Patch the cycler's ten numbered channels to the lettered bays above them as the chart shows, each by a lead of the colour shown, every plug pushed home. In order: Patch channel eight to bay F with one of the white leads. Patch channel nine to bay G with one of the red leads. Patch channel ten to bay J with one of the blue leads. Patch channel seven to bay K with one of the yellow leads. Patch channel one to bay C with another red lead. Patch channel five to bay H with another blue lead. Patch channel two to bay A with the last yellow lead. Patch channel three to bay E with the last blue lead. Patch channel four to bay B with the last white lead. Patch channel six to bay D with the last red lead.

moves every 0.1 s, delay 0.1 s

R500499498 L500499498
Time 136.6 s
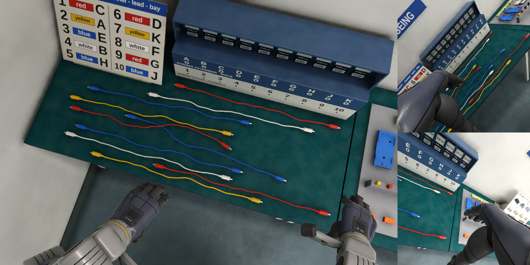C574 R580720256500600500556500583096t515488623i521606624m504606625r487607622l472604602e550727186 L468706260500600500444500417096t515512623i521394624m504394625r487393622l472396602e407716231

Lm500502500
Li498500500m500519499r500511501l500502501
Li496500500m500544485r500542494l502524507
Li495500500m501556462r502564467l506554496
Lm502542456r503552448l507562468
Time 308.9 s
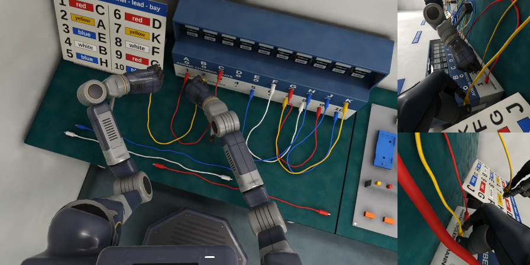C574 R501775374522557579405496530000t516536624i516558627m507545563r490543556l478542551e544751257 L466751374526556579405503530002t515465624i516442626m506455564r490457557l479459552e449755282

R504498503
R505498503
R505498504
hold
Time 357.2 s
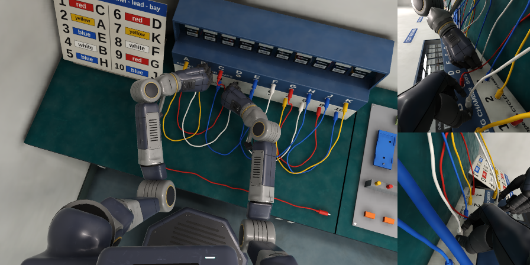C574 R530775367522558578404497529000t518538624i516558625m507545563r490543556l478542551e536756247 L501754375525559577404503528013t515473624i515433625m507456574r490460566l478461560e466753277

R499498497t498490500i498508500m499499506r500499505l500499504 L500498497
R498495494t498489500i498509500l500499503 L499496494
R497492491t499494500i499505500m500500502r500500502l500500502 L498493492
R496485487500502500500t500498500i500501500m500500502 L497491489501498500500
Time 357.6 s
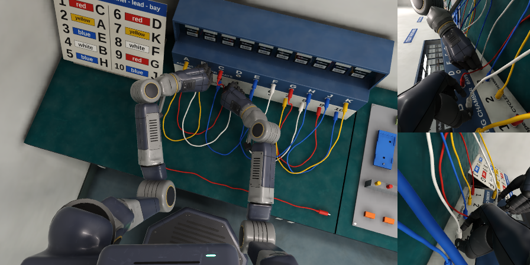C574 R529774366523558579405497530011t515529624i515565625m506543571r490541563l478540557e536757246 L501754374525559577404503528013t515473624i515433625m507456574r490460566l478461560e466753276

R495476485501503500500t500501500m500500502r500500502 L497489487501497500500
R496466485501505500500m500500502r500500502l501500501 L497487486501495499500
R498461485501508500500m500500502 L497488486502492499500
R505464479501513500500 L494492482502488500500
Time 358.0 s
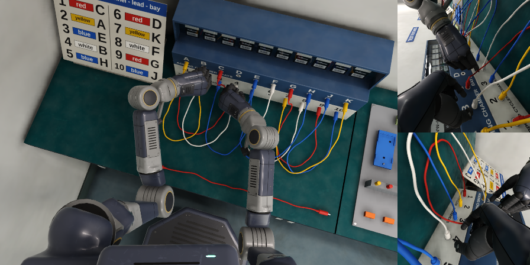C574 R528764361526557578406496534013t515527624i515567625m506543573r490541565l478539559e536758242 L500749369522558579403504524013t515473624i515433625m507456574r490460566l478461560e465755272

R513472470500516499500l500500501 L492497476501484500500
R519482464500518499500 L490500472501482500500
R522491462500518500500 L489502471501483500500
R524497461500518500500 L489504471500483500500
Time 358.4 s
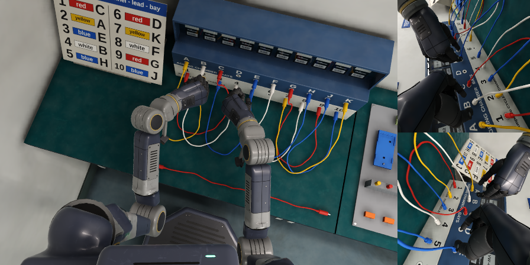C574 R533751348543556571416497554012t515527624i515567625m506543574r490541566l479539560e535760234 L495747360503556583400503502013t515473624i515433625m507456574r490460566l478461560e457760259

R525500461500519500500 L489506471500482500500
R525502461500519500500 L489506471500482500500
R525504461500518499500 L489506472500483500500
R525505462500518499500 L489507472500483500500
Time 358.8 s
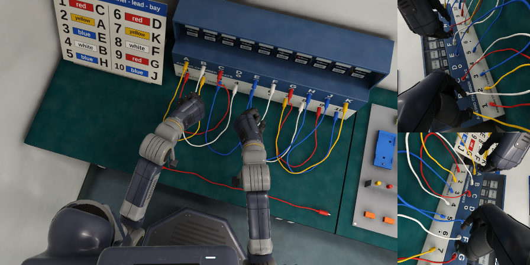C574 R544751331561556556434496575012t515527624i515567625m506543574r490541566l479539560e539762219 L489750348482556581403503476013t515473624i515433625m507456574r490460566l478461560e440762248

R525506463499518500500 L489508473500482500500
R526507463499518500500 L489507474500482500500
R526508464500518500500 L488507475500482500500
R526508464500519500500 L488508475500481500500
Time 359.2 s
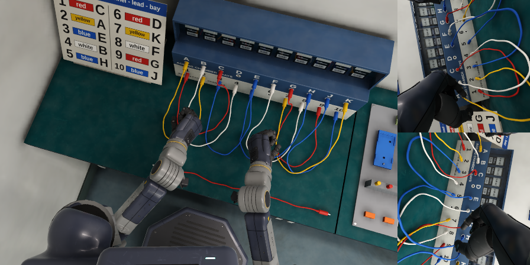C574 R555753313573556538456496590012t515527624i515567625m506543574r490541566l479539560e545761206 L484753336462556574412503452013t515473624i515433625m507456574r490460566l478461560e428761245

R526509464499519499500e515493479 L488509475500481500500
R526510464499518499500 L488509475500482500500
R526510464499518500500 L489509475499482500500
R528511464499518501500 L488511475499482500500
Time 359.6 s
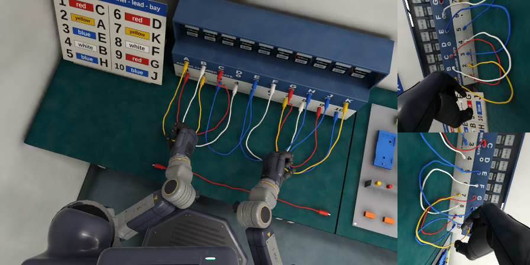C574 R566757297581556517482496598012t515527624i515567625m506543574r490541566l479539560e551758195 L477757325444556561429504430013t515473624i515433625m507456574r490460566l478461560e424760246

R529512464500518501500 L488513475499482500500
R530514464500517501500 L487514476498482499500
R530516465500516502500 L487516477498484498500
R530518468500514503500 L488519480498486497500e497500504
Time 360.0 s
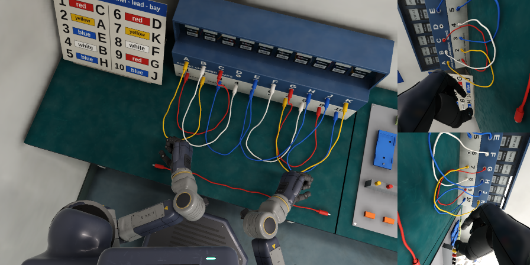C574 R579762280582557495509496600012t515527624i515567625m506543574r490541566l479539560e553753184 L471762314430557544449504414013t515473624i515433625m507456574r490460566l478461560e425760247

R529520471500512504500 L489520483498488496500
R525519477501509505500 L491519487497491496500
R519516484501505504500 L493517491498494496500
R511510491501502503500 L496511495
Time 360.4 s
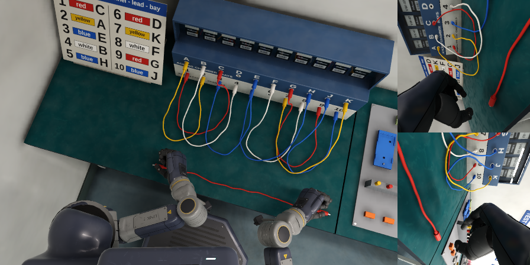C574 R591771266576562481527496596012t515527624i515567625m506543574r490541566l479539560e551747174 L466771306427562529465504406013t515473624i515433625m507456574r490460566l478461560e422760248

R504503496500501501500
L499500500499500500500
hold
hold
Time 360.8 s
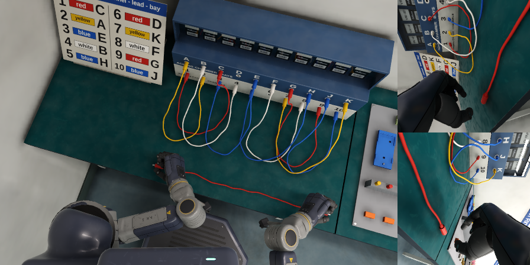C574 R594774264574564480529497596012t515527624i515567625m506543574r490541566l479539560e550745172 L465773305428564527468504405013t515473624i515433625m507456574r490460566l478461560e421759248

R499500500 L500500499
L500494499
L500481499
L500469500
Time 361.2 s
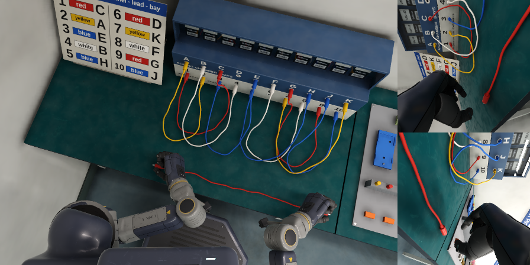C574 R594774264574564480529497596012t515527624i515567625m506543574r490541566l479539560e550745172 L465771304428564527468503405013t515473624i515433625m507456574r490460566l478461560e421760248

L500462500
L499462500
L499467499
L499477499
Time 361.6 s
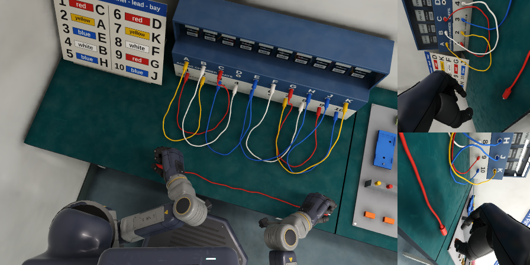C574 R594774264574564480529497596012t515527624i515567625m506543574r490541566l479539560e550745172 L466756305428564527468503405013t515473624i515433625m507456574r490460566l478461560e429761249

hold
L499498500
hold
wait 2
L501500502
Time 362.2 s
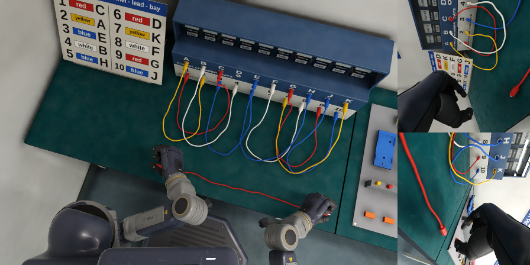C574 R594774264574564480529497596012t515527624i515567625m506543574r490541566l479539560e550745172 L465752305428564527468503405013t515473624i515433625m507456574r490460566l478461560e433762249

L503501507
L505501513499500499500
L506500517
L506500519
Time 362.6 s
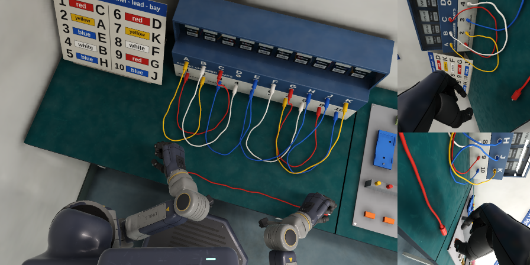C574 R594774264574564480529497596012t515527624i515567625m506543574r490541566l479539560e550745172 L467752308428564526468503405013t515473624i515433625m507456574r490460566l478461560e436762249

L504499519501500500500
L502499515
L500499508e502500505
L499499502
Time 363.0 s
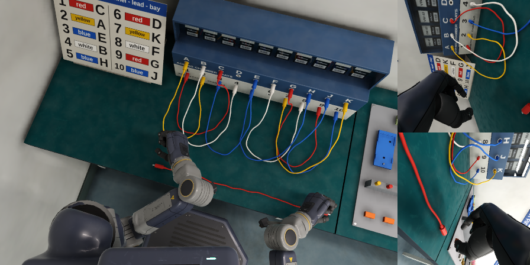C574 R594774264574564480529497596012t515527624i515567625m506543574r490541566l479539560e551745172 L469752316428564526468503405013t515473624i515433625m507456574r490460566l478461560e441762250

hold
hold
L498509494
L496519489
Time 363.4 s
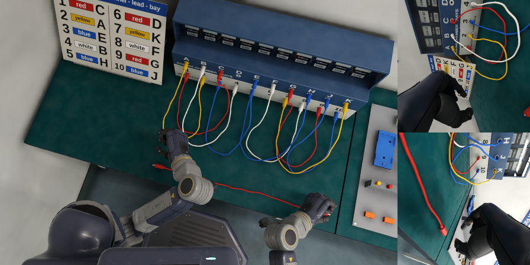C574 R594774264574564480529497596012t515527624i515567625m506543574r490541566l479539560e550745172 L469752316428564526468503405013t515473624i515433625m507456574r490460566l478461560e441762251

L495526485
L494530483
L494530483
L495528484
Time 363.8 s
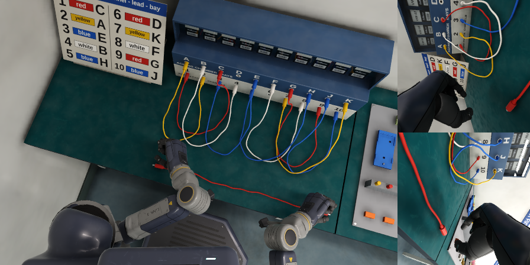C574 R594774264574564480529497596012t515527624i515567625m506543574r490541566l479539560e550745172 L467762311428564527468503405013t515473624i515433625m507456574r490460566l478461560e430761247

L496524486
L497518489501500500500
L498510494
hold
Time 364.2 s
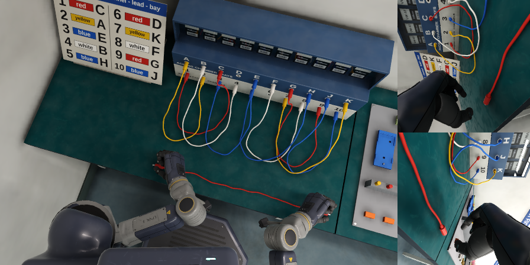C574 R594774264574564480529497596012t515527624i515567625m506543574r490541566l479539560e550745172 L466773305428564527468504405013t515473624i515433625m507456574r490460566l478461560e422760244

hold
hold
R499508500e504498499 L499507500499498500500
R499516500 L499516500499496500500
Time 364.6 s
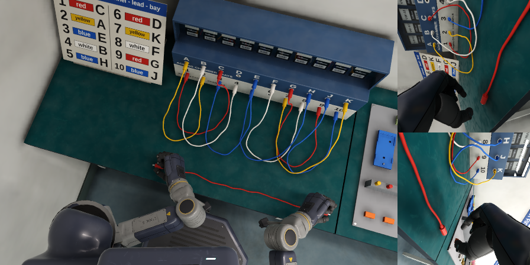C574 R594774264574564480529497596012t515527624i515567625m506543574r490541566l479539560e550745172 L465774305428564527468504405013t515473624i515433625m507456574r490460566l478461560e422759243

R499518500 L499519500500496500500
R500517500 L500517500500497500500
R499514500501499500500 L500514500
R499511499 L500511499
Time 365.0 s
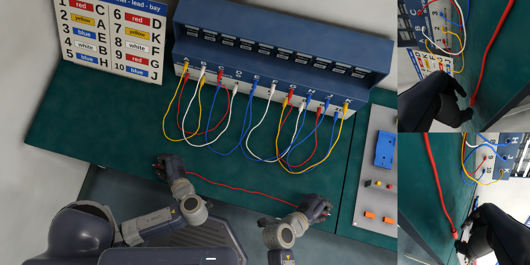C574 R594782264574564480529496596012t515527624i515567625m506543574r490541566l479539560e551745172 L465782305426564523473503404013t515473624i515433625m507456574r490460566l478461560e422759243

R499506499 L499506499
hold
hold
hold
R500502500498501495500t500504500i500496500 L500502499502500505500t500496500i500503500
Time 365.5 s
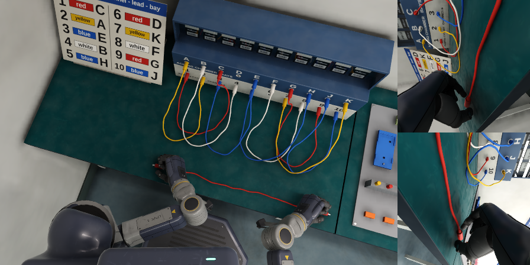C574 R594784264574564481528496596012t515527624i515567625m506543574r490541566l479539560e551745171 L465784305427564523473503404013t515473624i515433625m507456574r490460566l478461560e422759243

R499504500497501490500 L501504499503500510500
R498504500498500492500i500496500 L501504500502500508500i500503500
R499503500t501504500i500496500 L500503500t501496500i500504500
Ri500496500
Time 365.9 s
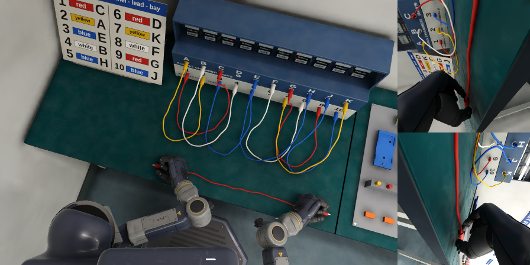C574 R594785264580556478529496596008t513530624i515563625m506543574r490541566l479539560e551746173 L465785304421556524473504404010t513470624i515436625m507456574r490460566l478461560e424760244

Rt502504500i501495500 Lt502496500i501504500
Rt502505500i501494500 Lt502496500i501505500
Ri501493500 Lt502496500i501506500
Rt502505500i501492499 Lt502496500i501506500
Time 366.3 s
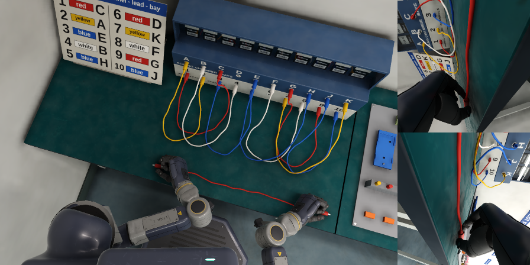C574 R593785265580556478529496596004t513533624i515561626m506543574r490541566l479539560e552746173 L465785304421555525473504404006t513468624i515437626m507456574r490460566l478461560e424760245

Rt501501500i501491499 Lt502495500i501508499
Rt501504499i501492498 Li501509499
Rt502508497i502488496m500500498r500500498l500500498 Li501510499
Rt503513496i503485494m500500497r500500497l501500497 Lt501496499i501508498
